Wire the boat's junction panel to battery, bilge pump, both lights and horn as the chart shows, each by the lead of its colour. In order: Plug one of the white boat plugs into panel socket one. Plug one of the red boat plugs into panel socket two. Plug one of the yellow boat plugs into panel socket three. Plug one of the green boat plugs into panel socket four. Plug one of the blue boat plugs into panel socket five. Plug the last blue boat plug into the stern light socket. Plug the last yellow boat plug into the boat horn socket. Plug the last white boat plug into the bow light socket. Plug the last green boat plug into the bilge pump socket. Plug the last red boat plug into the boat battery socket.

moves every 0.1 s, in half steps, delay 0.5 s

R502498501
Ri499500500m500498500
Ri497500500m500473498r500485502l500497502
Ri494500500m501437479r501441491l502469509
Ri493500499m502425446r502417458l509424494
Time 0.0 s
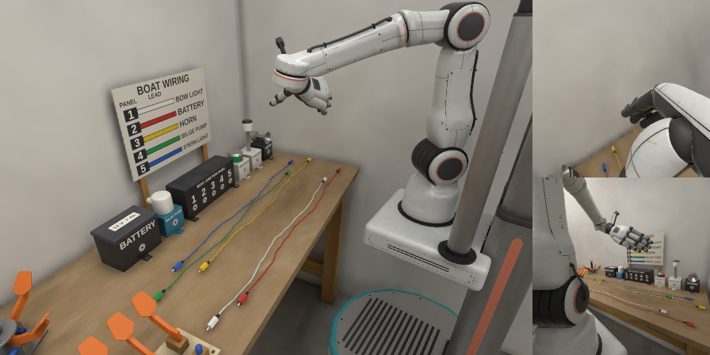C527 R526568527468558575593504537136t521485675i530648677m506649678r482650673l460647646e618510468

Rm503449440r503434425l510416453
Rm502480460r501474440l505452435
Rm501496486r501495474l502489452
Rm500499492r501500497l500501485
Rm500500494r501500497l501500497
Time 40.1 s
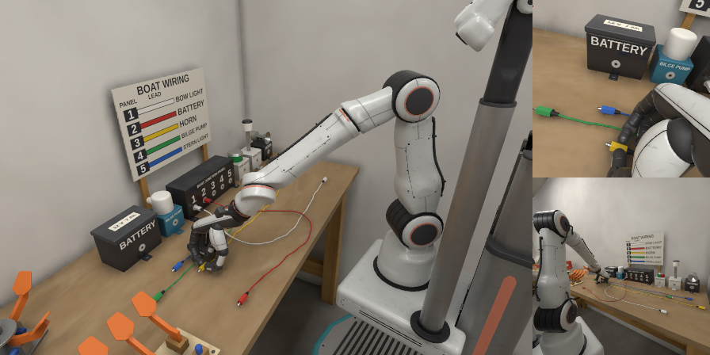C527 R454660426482592465422509562000t525549655i526578656m509562601r486557590l470556581e582544437

R516436550493530495500t500506498i501494498m500500496r500501496l500501497
R520442567493536495500t500507497i501493497m500501496r500501497l500501497
R521456576494536493500t500508497i501492496r499501497
R521470578494536493500t501509496i502492495m500501498r499502498
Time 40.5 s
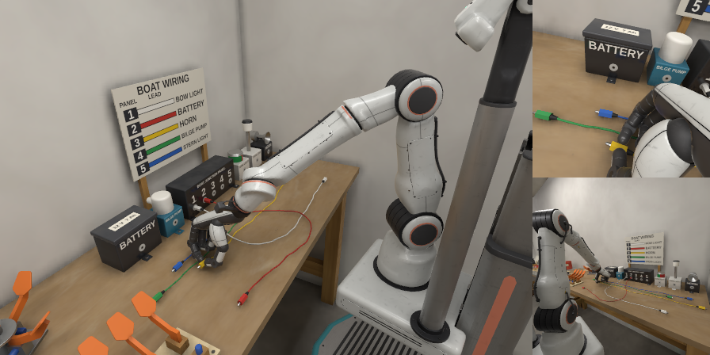C527 R455656427482592465423509563000t525550655i526578656m509563595r486558586l470557577e584543437

R521482578494538493500t501510496i502491495
R519486577494538493500t500511495i502490494
R519492577496538494500r500501499
R521498576496538494500
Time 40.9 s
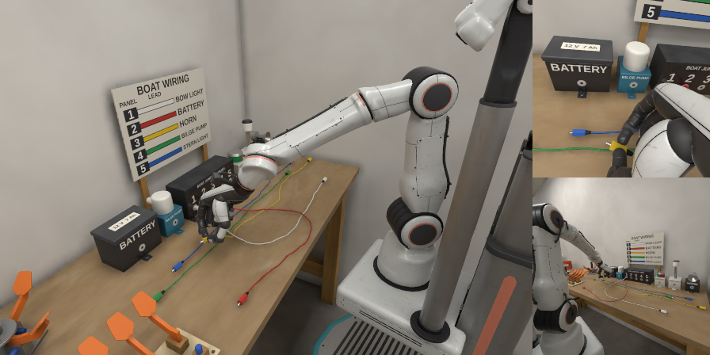C527 R457643439476591465439514578000t525550655i526577657m510563591r486559581l469559573e592542438

R522500574494538493500
R519502575494538493500
R517504576494538493500
R517506576496538494500
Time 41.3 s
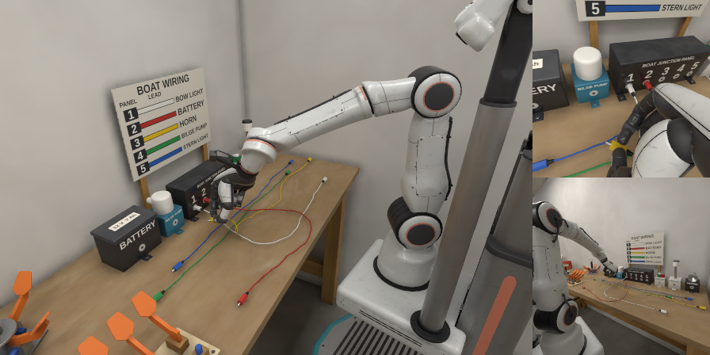C527 R461639455471590467464521591000t525550655i526578657m510564589r485560580l469559573e594542438

R518508579496538494500
R516510578494538493500
R512516583494538493500
R506524583496538494500
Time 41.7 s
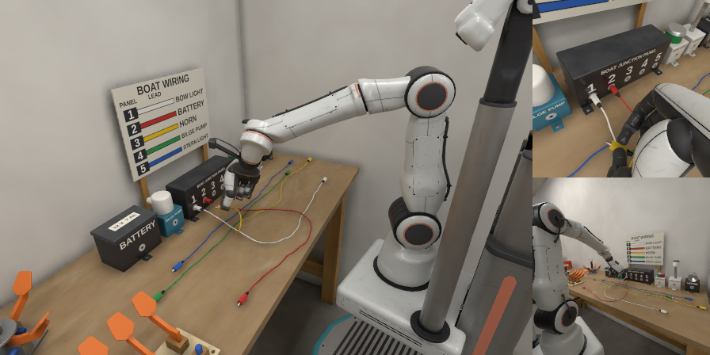C527 R465639471465589472491527596000t525550655i526578657m510564589r486561580l469559573e592542439

R496536580496536494500
R485546569495532496500
R480540550497520497500
R479528535
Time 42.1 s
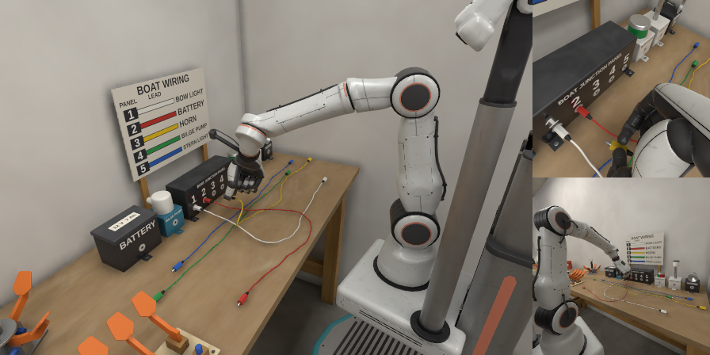C527 R468641489462590477520532593000t525550655i526578657m510564589r486561580l469559573e586543442

R487512517502502501500
hold
Rt500509496l500500499
Rt500505498i502493496
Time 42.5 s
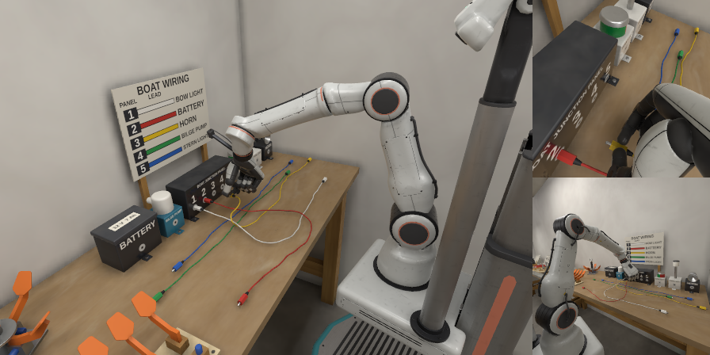C527 R465649505460590483543535583000t525550655i526578657m510564589r486561580l469559573e574547448

R499498502l501500500
R486500510t500509496i502490494m500500501r500500501l501500501
R472500518500498500500t500511495i501489493
R470500519t501512494i502488492
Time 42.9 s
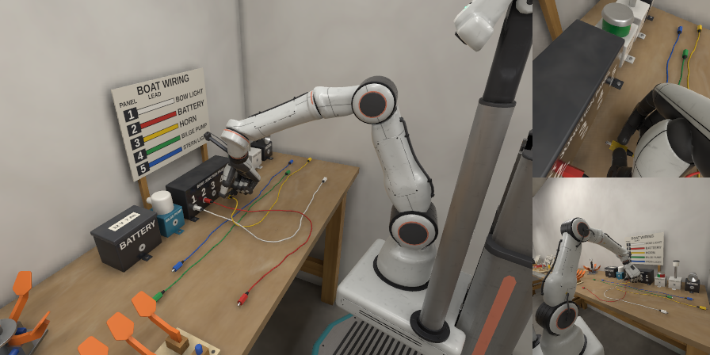C527 R463652508460590484545535582000t525550655i526578657m510564589r486561580l469559573e568549451

R473498516500498500500t501515493i503485491m500500499r500500499
R481498512t502517492i504483490
R488498509t502519491i504481488
R494498504t502522489i505479486l500500499
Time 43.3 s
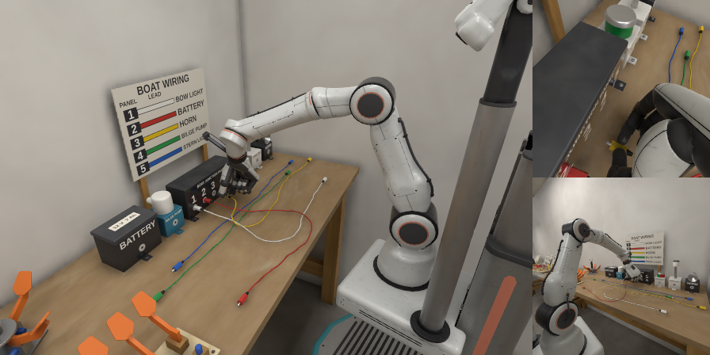C527 R461652510461590484545534583000t525550655i527577657m510564590r486561580l469559573e567550452

R497496503502502501500t502518491i504483488m500500499r500501499l500501499
R497496503t502517492i504483489
R497496501499502502500t502519491i504481488l501500500
R497496501499502502500t502522489i505479486
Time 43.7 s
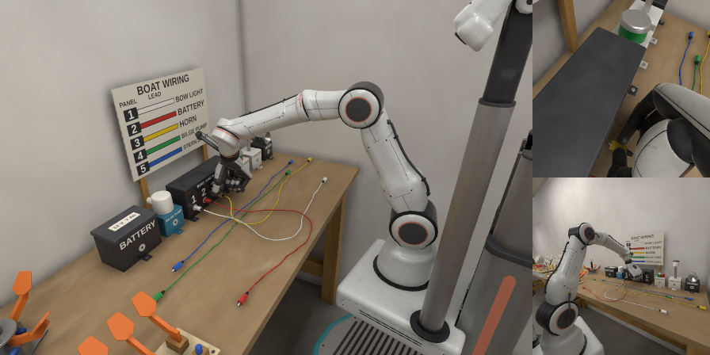C527 R455652513461591483544534583000t525550655i526577657m510564589r486561580l469559573e561553454

Rt503524488i505477484m500500501
R497496503500502500500
R495496502500504500500
R492496504500506500500
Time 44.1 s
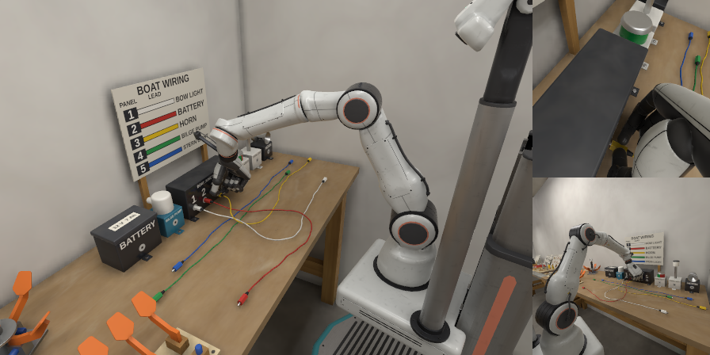C527 R454652513461591484544534583000t525550655i526577657m510564588r486561579l468560572e560554455

R492496505499506502500
R489496507
R486496508
R486496510
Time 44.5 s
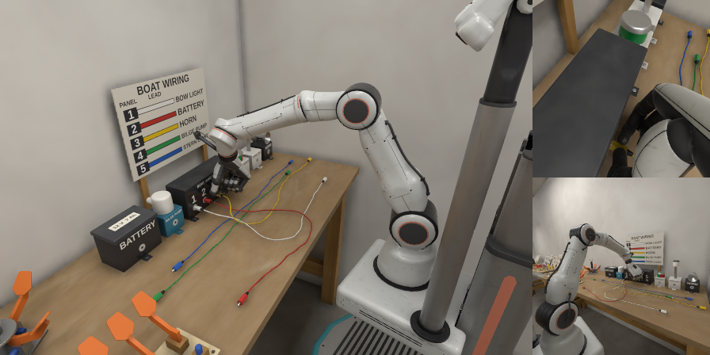C527 R454652513461591484546534582000t524551655i526577657m510564589r486562579l469559572e559554455

R488496509
hold
R492496505
hold
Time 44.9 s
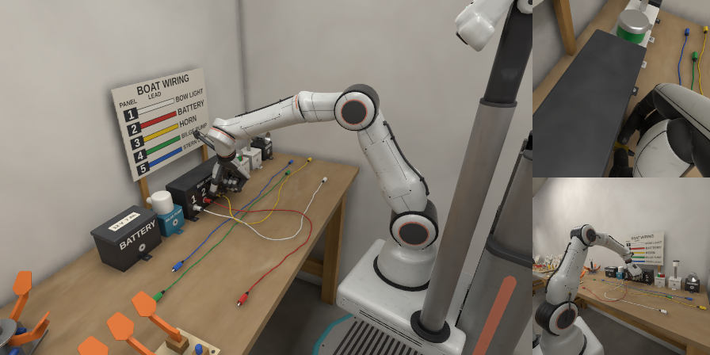C527 R453652514460590485548535580000t522551655i526578657m510564589r486562579l469559572e558554455

hold
R499496504502494501500
R504498501502488501500
R506498500
R504498499498498499500t504518491i503482489
R502496501t501506497i501494497
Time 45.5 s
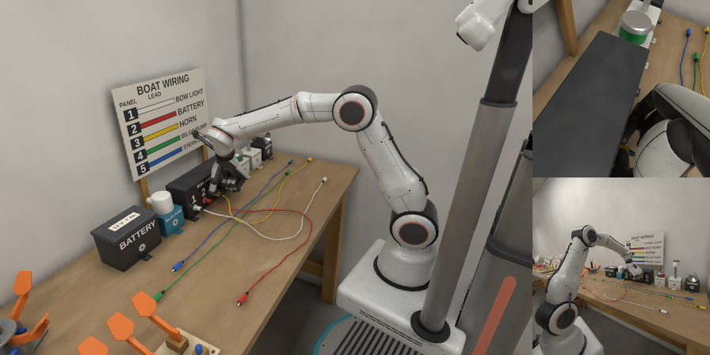C527 R452652514460590485548535580000t521551655i526578658m510564589r486562579l469559572e557555456

R499496502t499500500i499500500
Rt499499500i499501500
Rt500498500i500502500
Rt500497500i500503500
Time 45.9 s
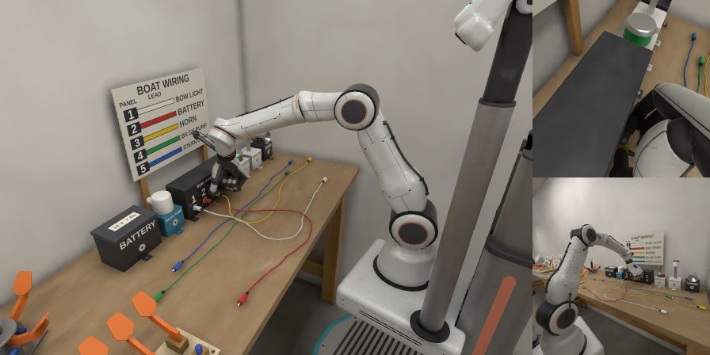C527 R452652514460590484544534583000t522551655i526578657m510564589r486562579l469559572e559554455

Rt501494500i499508499m500499502r500499502l500499502
Rt502493500i499509499m500499508
Rt502497500m499497510r500497508l501497507
Rt501501500i499502500m499498510r500498505l501498504
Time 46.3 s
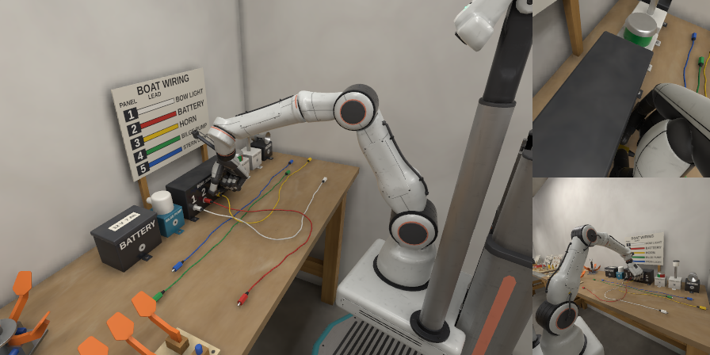C527 R452652514461591483544534583000t521550655i526579658m510564589r486562579l469559572e558555456

R509490499t501499500i499503500m499500508r500498509l501498507
R523474496t501497500i499504500m500500503r500499507l501499506
R541452492503504499500m500501503r500499506
R556434486503514497500l501500503
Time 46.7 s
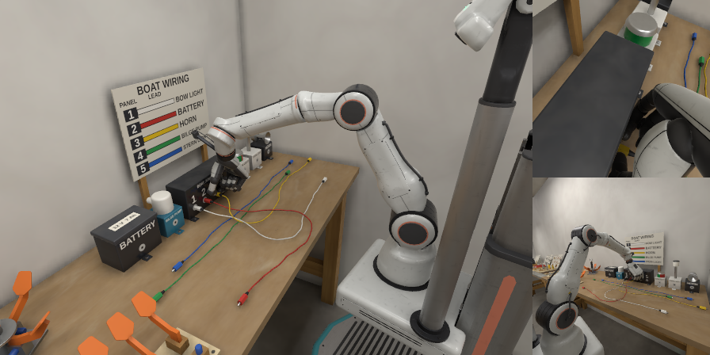C527 R452652514461591483544534583011t523543655i525588657m510563595r486560581l468558574e558555456

R566436494504524495500
R572456518505532493500
R574476536505536493500
R569486544507538494500
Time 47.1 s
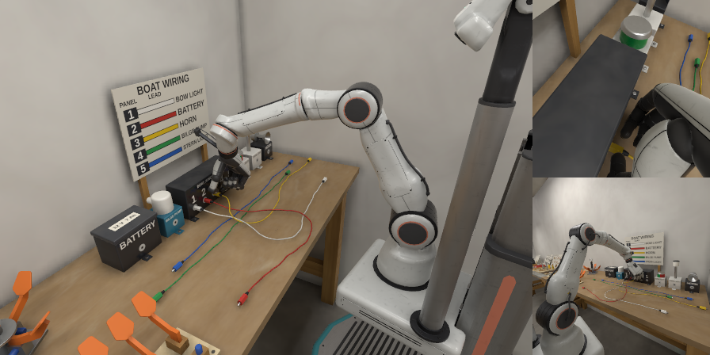C527 R455649514461591484544534583014t524542655i524592657m509561603r486557592l470555583e560553455

R564494545507538492500
R560498545505538491500
R558498545505538491500
R558500545507538492500
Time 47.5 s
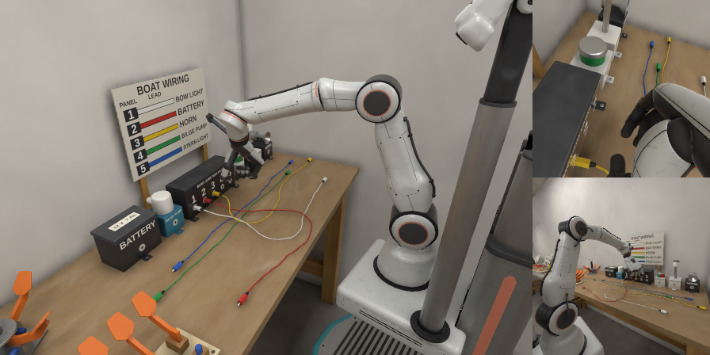C527 R469637516461592495560530574016t524541655i524593657m509562605r486557594l470555585e570548451

R558504545507538492500
R554506545507538492500
R553510547507538492500
R556514546507538492500
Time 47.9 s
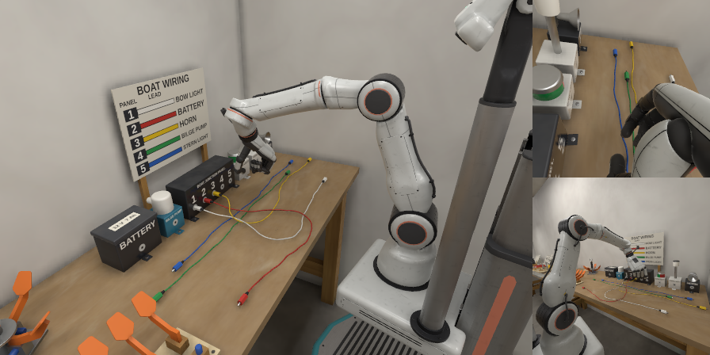C527 R483636526466593509580524555016t524541655i524593657m509562605r486557594l470555585e572548452

R559518549509538493500
R559522549509538493500
R559530549507538492500
R562536552507538492500
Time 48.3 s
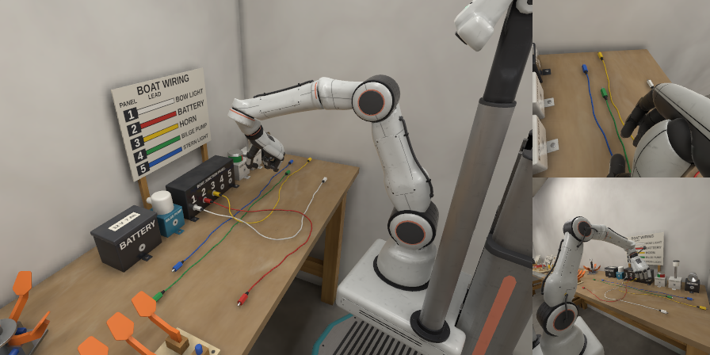C527 R494636536473594521592518535016t524541655i524593657m509562605r486557594l470555585e570549455

R557538548507532494500
R544534537503520497500
R530522524503510499500
R514508509
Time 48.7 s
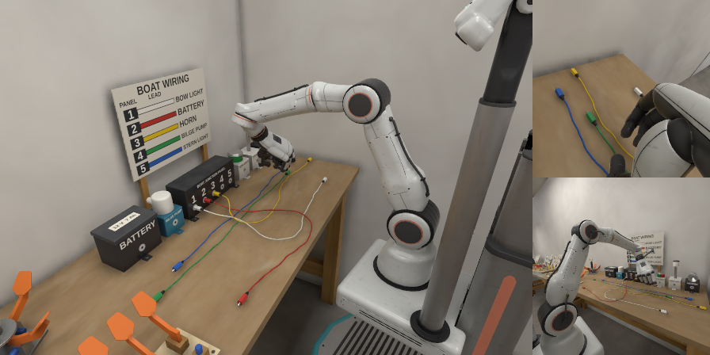C527 R508641548487593533599512505016t524541655i524593657m509562605r486557594l470555585e566552461

R504500499
hold
hold
hold
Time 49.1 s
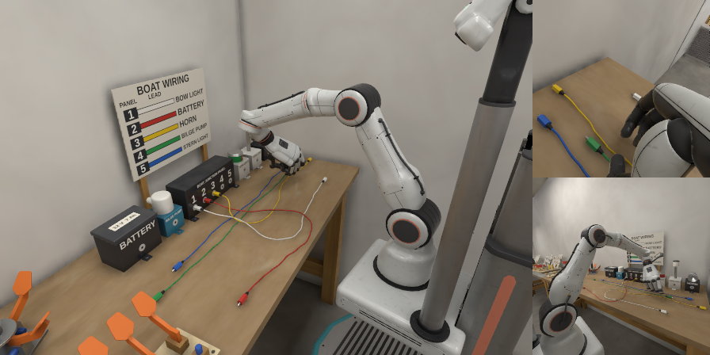C527 R519649558498593538599508485016t524541655i524593657m509562605r486557594l470555585e563557469

hold
R501500498
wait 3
R510500512498502499500
R523500525497508497500
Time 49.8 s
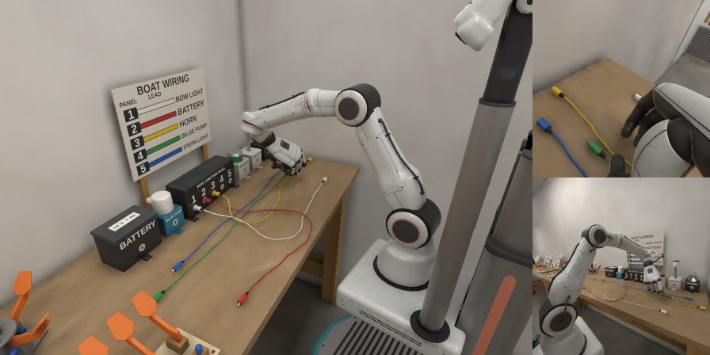C527 R520650559498592539598508485016t524541655i524593657m509562605r486557594l470555585e563557470

R532502535496512494500
R534502540496514494500
R537506543496516494500
R537506543496514494500
R538508542498510495500
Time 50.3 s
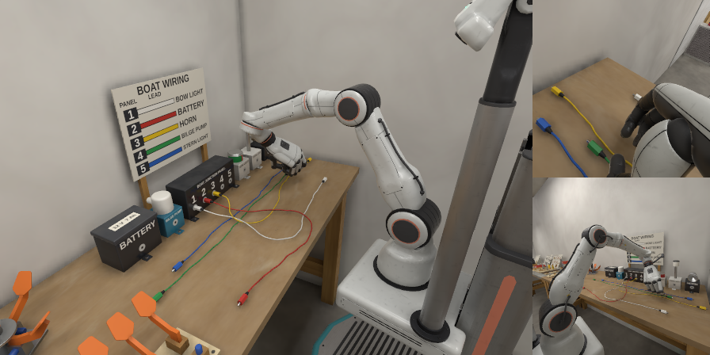C527 R521650559499592538598508484016t524541655i524593657m509562605r486557594l470555585e562557471

R537512539499506497500
R528524527
R517534517
R506534507
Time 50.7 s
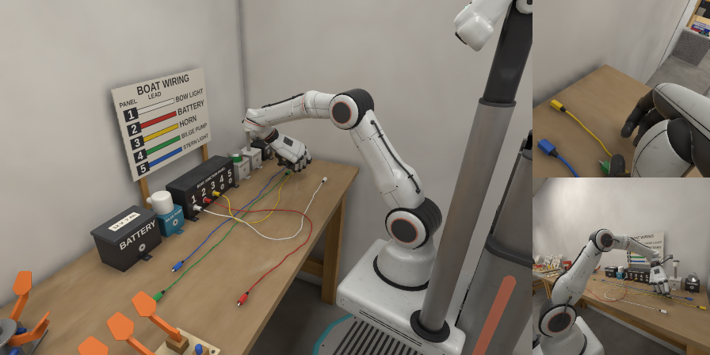C527 R528651568506594534596503474016t524541655i524593657m509562605r486557594l470555585e560563479

R502526501
R501512498
R503502497
R514502492500500500500
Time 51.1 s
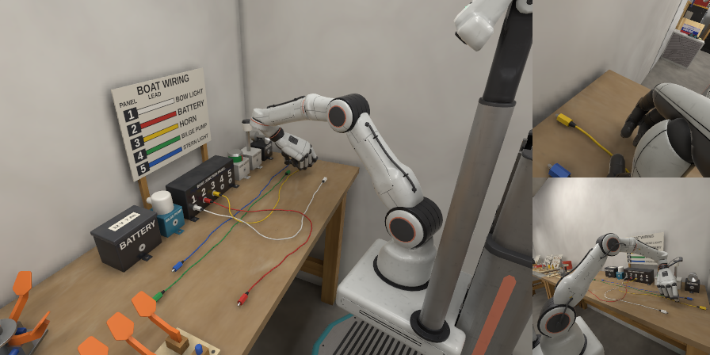C527 R535653575510594532595500469016t525541655i524593657m509562605r486557594l470555585e560567485

R524500486
R532500482t499500500
R533500480
R532500482
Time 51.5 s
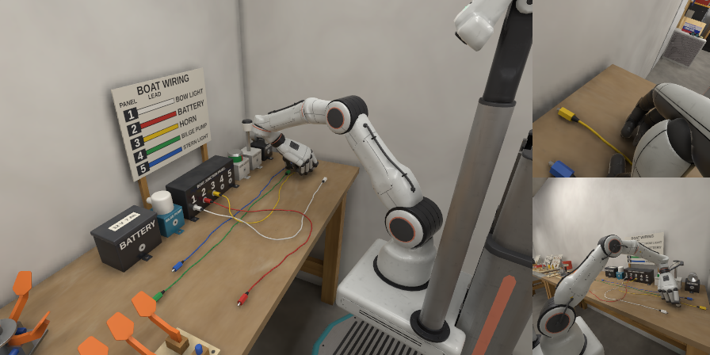C527 R536660577511594532595500469015t525541655i524593656m509562605r486557594l470555585e560569487

R527498484
R508488495
R490474505
R477458504
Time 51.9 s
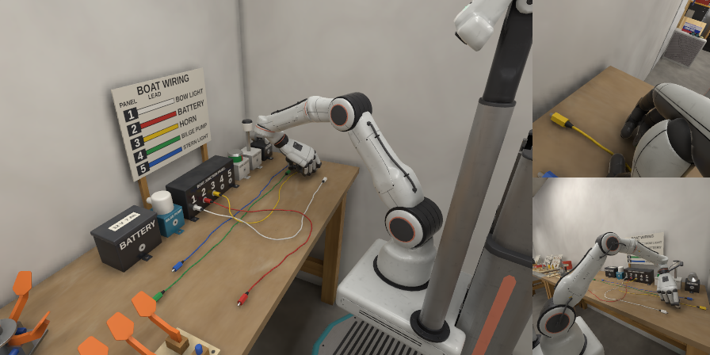C527 R541660575510594533595500469015t525541655i525592656m509562605r486557594l470555585e562565484

R474454497
R463464484502496501500
R455480473503490503500
R451490465504488506500
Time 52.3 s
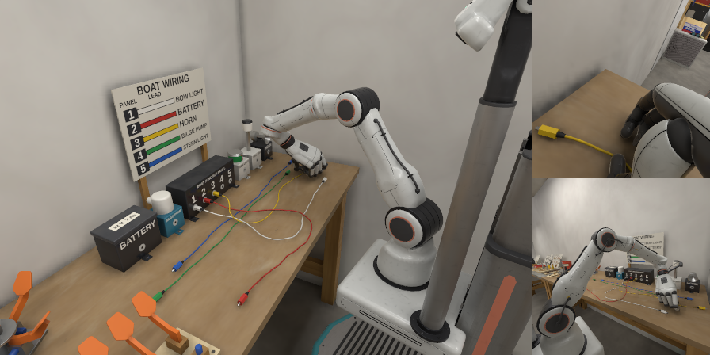C527 R545659572510594532595500469015t524541655i524593657m509562605r486557594l470555585e566562482

R451494461504486506500
R452496461504486506500
R454496464504488508500
R457498467504490508500
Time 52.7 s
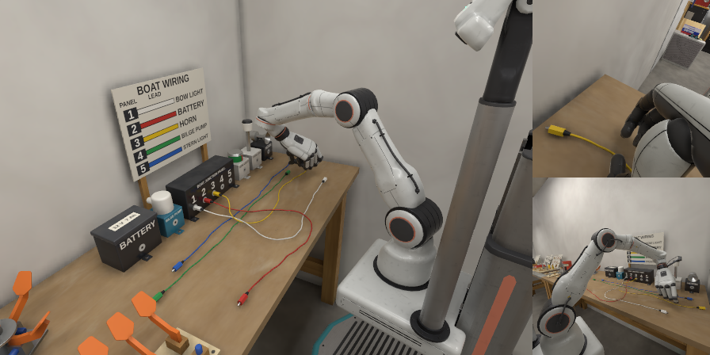C527 R540651572510594532595500469016t524541655i524593657m509562605r486557594l470555585e564562481

R465498472502492505500
R481498482501494503500
hold
hold
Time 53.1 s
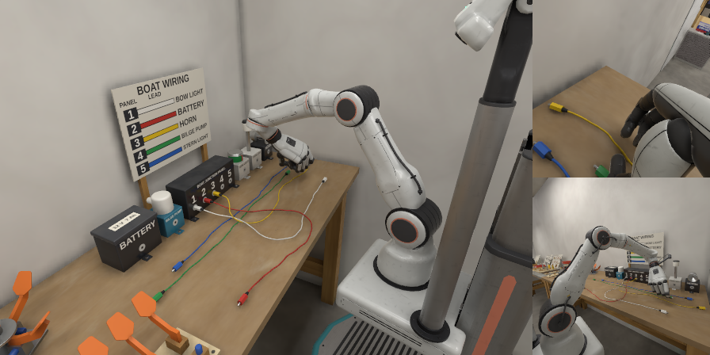C527 R528650564503593536598505480016t524541655i524593657m509562605r486557594l470555585e563559474

hold
R505500517
R507502532
R509508544
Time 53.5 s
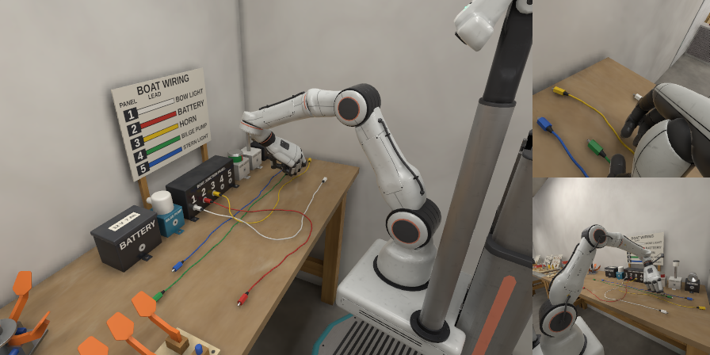C527 R520649558498592539599508486016t524541655i524593657m509562605r486557594l470555585e563557470

R509512544
R506528530
R504540512502500501500t500503500i500497500
R502540501t501505500i501495500
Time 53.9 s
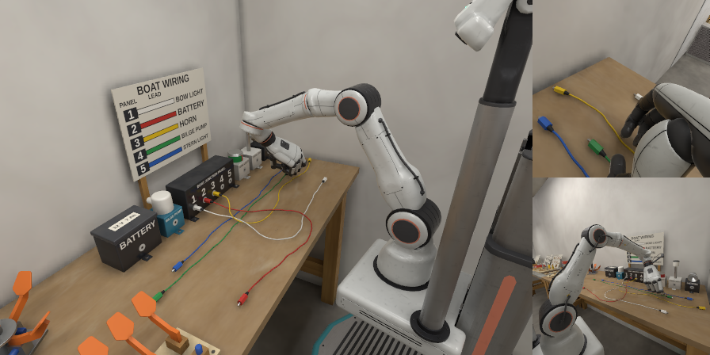C527 R520650560497592539599509486016t524541655i524593657m509562605r486557594l470555585e563557470

R501526498i501495500
R501512498t500503500i500494500
Ri500495500
Rt499502500i500495500
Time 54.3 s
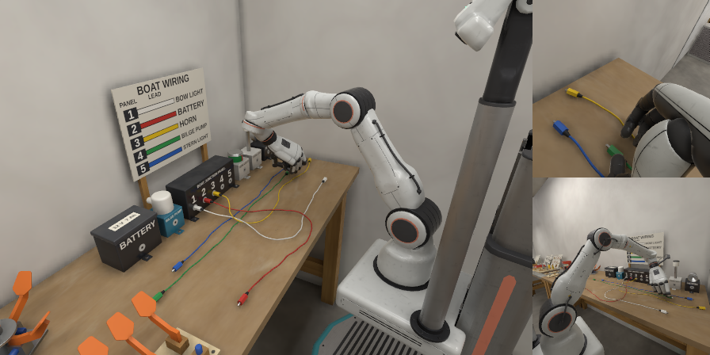C527 R521652568497592538599509486016t524541655i524593657m509562605r486557594l470555585e561561476

Rt500503500i501495500
Rt500503500i500495500
R501500498t500499500i500495500
Rt500501499i500498499l500500499
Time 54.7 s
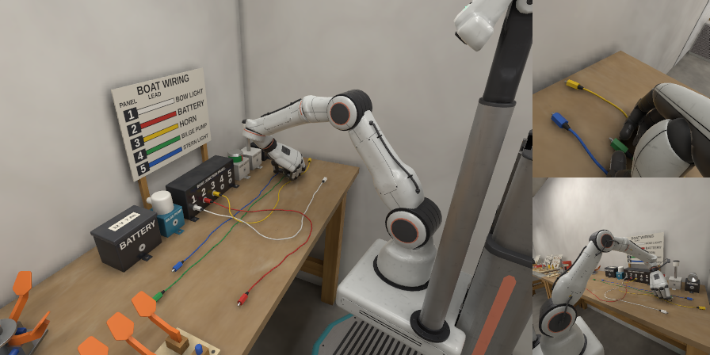C527 R521660569498592539599509486008t525545655i525587657m509562605r486557594l470555585e559562477

Rt501503498i501498498m500500497r500500497l500501497
Rt501506498i501497498m500500496r500500496
Rm500500496r500500496l500501497
Rt500504499m500500497r499501497l500500498
